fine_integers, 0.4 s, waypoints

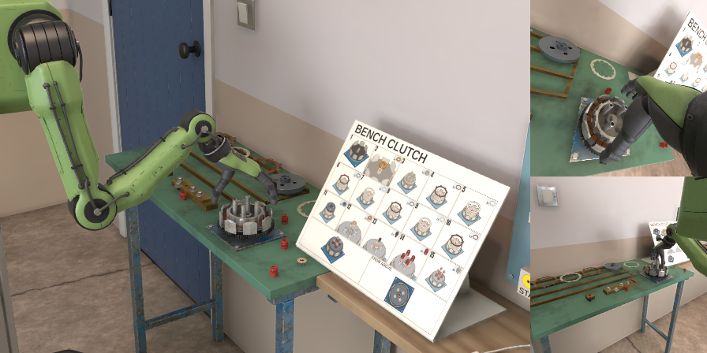R 476 -212 86, 0 3 -100, 96 -27 -1, 96, tips 15 -21 118, 22 115 119, 4 116 120, -13 116 117. Base. Camera -158 -1707 844, 38 83 -40, 91 -42 1
47613,-21246,8588,-24803,-18896,-256,9600,1498,-2114,11806,2155,11461,11895,398,11551,12045,-1292,11577,11652,0,0,0

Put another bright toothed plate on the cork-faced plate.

47537,-21256,9293,-24872,-18861,-253,9600,1496,-2188,11746,2146,11455,11895,393,11538,12052,-1298,11563,11655,-5,0,-4
